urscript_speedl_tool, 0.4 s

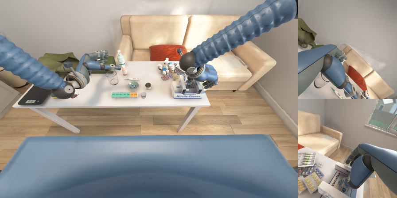R 338 507 518, 9 96 28, 99 -13 11, 75, tips 27 24 198, 37 125 200, 7 126 200, -22 126 194. L -243 377 580, 78 23 58, 59 3 -81, 154, tips 26 17 196, 37 -167 199, 7 -168 200, -22 -169 194. Camera 609, 0 81 59, 100 0 0

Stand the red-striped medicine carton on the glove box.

speedl(in_tool([0.035, 0.018, -0.127, 0.00, 0.00, 0.00]), a=5) # right
rq_move(130) # right
set_thumb([0.000, 0.000, 0.000]) # right
set_index([0.000, 0.000, 0.000]) # right
set_middle([0.000, 0.000, 0.000]) # right
set_ring([0.000, 0.000, 0.000]) # right
speedl(in_tool([0.000, 0.000, 0.000, 0.00, 0.00, 0.00]), a=5) # left
rq_move(0) # left
set_thumb([0.000, 0.000, 0.000]) # left
set_index([0.000, 0.000, 0.000]) # left
set_middle([0.000, 0.000, 0.000]) # left
set_ring([0.000, 0.000, 0.000]) # left
